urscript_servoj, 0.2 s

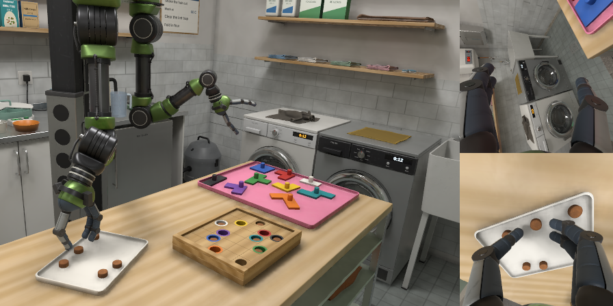R joints 65 4 108 -28 -83 -138, 227 -646 42, 0 0 -100, 35 94 0, 42, tips 0 -30 146, 12 29 147, -12 29 147. L joints 4 -8 138 -2 -106 5, 519 271 194, 88 16 -44, -44 -8 -90, 126, tips 0 75 145, 12 -74 147, -12 -74 147. Torso joints 661. Base. Camera 684 -1443 548, -12 95 -29, 99 15 7
servoj([1.1270, 0.0735, 1.8859, -0.4834, -1.4471, -2.4069]) # right
rq_move(171) # right
set_thumb([0.000, -0.030, 0.146]) # right
set_index([0.012, 0.029, 0.147]) # right
set_middle([-0.012, 0.029, 0.147]) # right
servoj([0.0782, -0.1408, 2.4054, -0.0406, -1.8516, 0.0810]) # left
rq_move(0) # left
set_thumb([0.000, 0.075, 0.145]) # left
set_index([0.012, -0.074, 0.147]) # left
set_middle([-0.012, -0.074, 0.147]) # left
set_torso([0.661])
set_base([0.000, 0.000, 0.0000])

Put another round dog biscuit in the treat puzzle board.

servoj([1.1291, 0.0712, 1.8802, -0.4905, -1.4392, -2.4022]) # right
rq_move(170) # right
set_middle([-0.012, 0.028, 0.147]) # right
set_base([0.000, 0.000, 0.0002])
